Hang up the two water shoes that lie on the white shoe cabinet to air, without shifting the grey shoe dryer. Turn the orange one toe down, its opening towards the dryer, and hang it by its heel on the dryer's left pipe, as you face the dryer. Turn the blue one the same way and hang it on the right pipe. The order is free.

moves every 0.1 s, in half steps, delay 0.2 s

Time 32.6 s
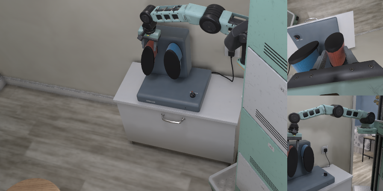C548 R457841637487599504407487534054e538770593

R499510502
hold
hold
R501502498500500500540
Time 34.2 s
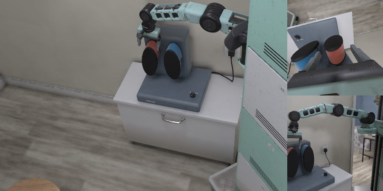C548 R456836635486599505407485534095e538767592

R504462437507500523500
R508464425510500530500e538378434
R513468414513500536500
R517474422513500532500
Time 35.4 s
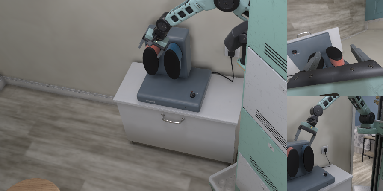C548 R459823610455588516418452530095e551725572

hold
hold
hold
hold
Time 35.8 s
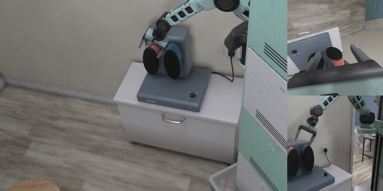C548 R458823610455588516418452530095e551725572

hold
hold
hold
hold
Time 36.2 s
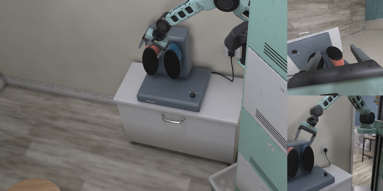C548 R458823610455588516418452530095e551725572

hold
hold
hold
hold
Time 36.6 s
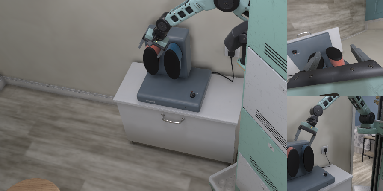C548 R458823610455588516418452530095e551725572

hold
hold
hold
hold
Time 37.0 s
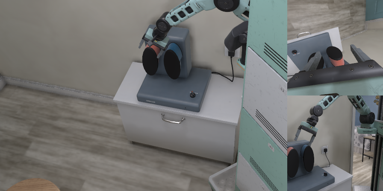C548 R458823610455588516418452530095e551725572

hold
hold
hold
hold
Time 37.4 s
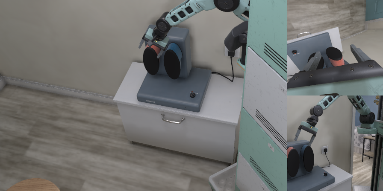C548 R458823610455588516418452530095e551725572

hold
hold
hold
hold
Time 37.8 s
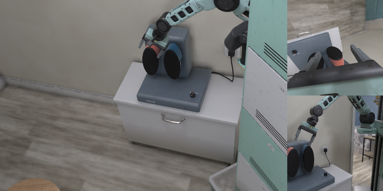C548 R458823610455588516418452530095e551725572

hold
hold
hold
hold
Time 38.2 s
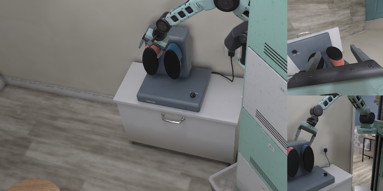C548 R458823610455588516418452530095e551725572

done
